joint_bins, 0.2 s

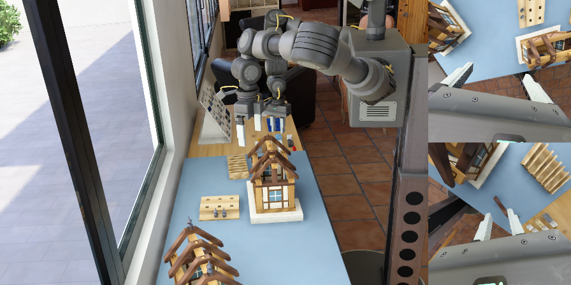R joints 108 9 -124 120 -55 2 -50, 416 -101 228, -1 0 -100, 92 -40 0, 34. L joints 143 51 -133 116 -78 29 131, 441 400 433, 0 0 -100, -26 -97 0, 110. Torso joints 818. Base. Camera 210 1583 978, 26 -87 -42, -97 -24 -10

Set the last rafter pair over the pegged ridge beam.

121 136 119 132 131 116 92 78 128 128 128 128 128 128 128 255 128 128 128 128
